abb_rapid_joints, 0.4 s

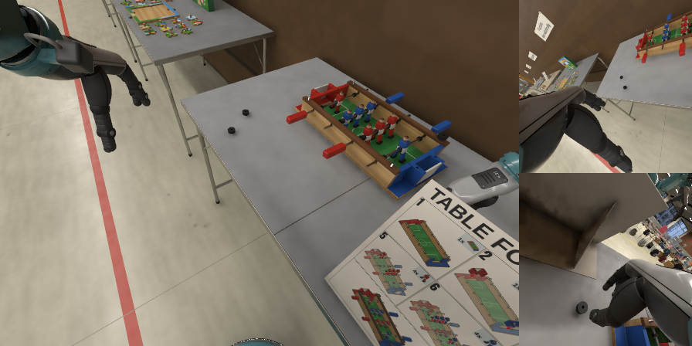R joints 69 67 -70 79 118 -80 -94, 450 -385 95, 1 0 -100, -13 99 0, 27, tips 15 18 124, 15 76 125, 6 43 74. L joints 86 59 -49 131 71 -103 61, 447 244 319, -3 0 -100, -100 0 3, 96, tips 15 12 123, 21 -106 124, 4 -106 125. Torso joints 266. Base. Camera 160 6 556, 63 5 -77, 8 -100 0
T_ROB_R: MoveAbsJ [68.9,67.5,-69.5,79.3,117.9,-80.1,-93.6], vmax, fine, tool0;
T_ROB_R: g_MoveTo 26.8;
T_ROB_R: Set_thumb [14.7,17.9,124.1];
T_ROB_R: Set_index [15.3,76.4,125.4];
T_ROB_R: Set_middle [6.4,43.2,74.0];
T_ROB_L: MoveAbsJ [86.2,58.6,-48.7,131.0,70.6,-102.8,61.4], vmax, fine, tool0;
T_ROB_L: g_MoveTo 96.0;
T_ROB_L: Set_thumb [15.2,12.0,123.1];
T_ROB_L: Set_index [21.2,-105.7,124.2];
T_ROB_L: Set_middle [4.1,-106.2,125.3];
Set_torso [266.3];
Set_base [0.0,0.0,0.0];

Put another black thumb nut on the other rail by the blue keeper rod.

T_ROB_R: MoveAbsJ [62.0,62.4,-70.1,71.8,116.8,-75.0,-100.8], vmax, fine, tool0;
T_ROB_R: g_MoveTo 26.9;
T_ROB_R: Set_thumb [14.8,17.7,124.1];
T_ROB_R: Set_index [15.3,75.8,125.4];
T_ROB_R: Set_middle [6.4,43.2,74.1];
Set_base [0.1,0.0,0.0];
